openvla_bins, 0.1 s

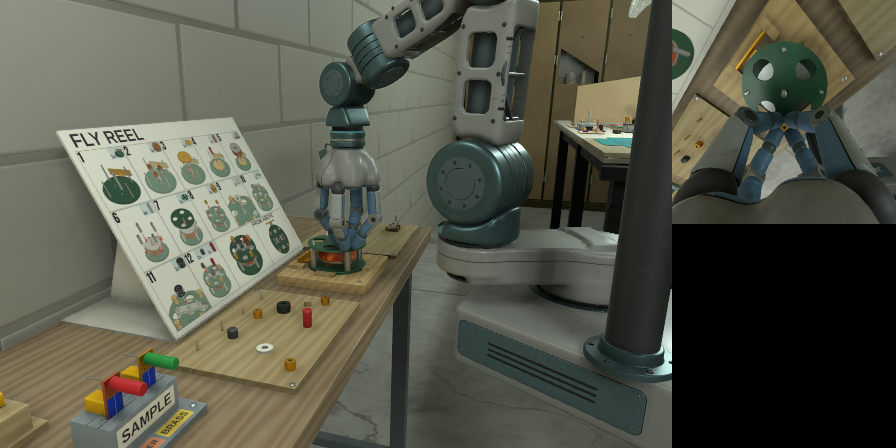R 20 26 875, 0 97 25, 93 8 -35, 9, tips 0 -13 158, 14 0 157, 0 14 158, -14 0 157. Base. Camera 317, -1 -97 -25

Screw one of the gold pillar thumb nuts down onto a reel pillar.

128 128 128 128 127 128 0 128 128 128 129 128 128 128 129 129 127 128 129 128 128 128
